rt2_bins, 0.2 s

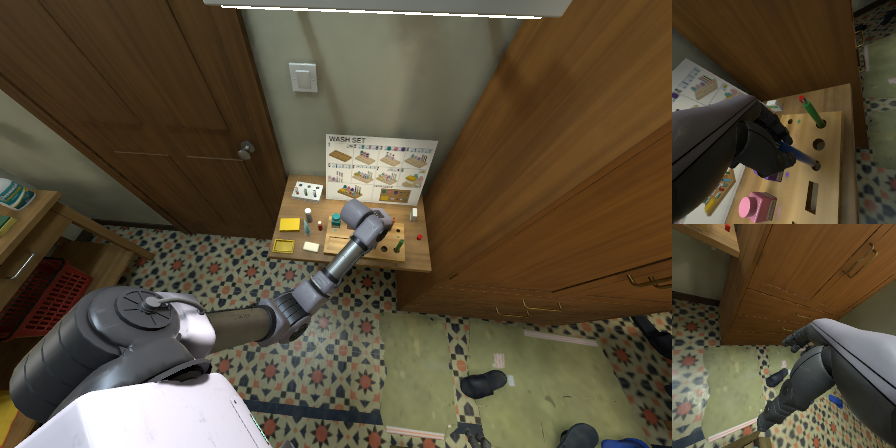R 270 -330 83, 0 0 -100, 100 0 0, 96, tips 15 -12 123, 26 105 124, 5 106 125, -16 106 122, -40 102 103. L 580 207 134, 0 0 -100, -97 23 0, 9, tips 15 -34 124, 21 -59 125, 5 -56 126, -12 -43 56, -28 -40 51. Base. Head 45 60. Camera 207 48 856, 35 36 -87, 71 -70 0

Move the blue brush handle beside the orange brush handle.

0 128 128 128 128 128 128 0 128 128 128 128 128 128 128 128 128 128 128 128 128 128 128 146 135 135 127 128 179 255 128 126 127 128 128 128 128 129 127 128 128 128 128 128 128 128 128 128 128 128
